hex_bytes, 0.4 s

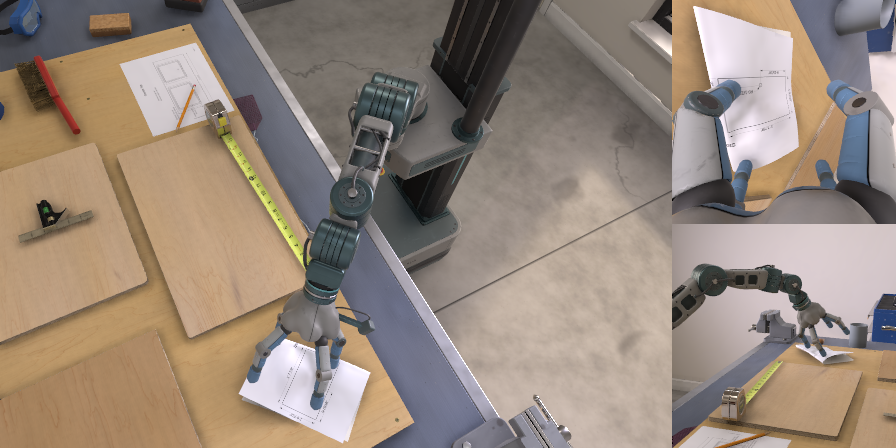R 3 931 237, -22 79 -58, -86 -43 -27, 148, tips 0 -84 158, 83 0 158, 0 83 158, -83 0 158. Camera 1037, 7 86 50, 100 -8 0

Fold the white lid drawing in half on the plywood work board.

77177B8B78008007FF144800800800800800800800800800800800800
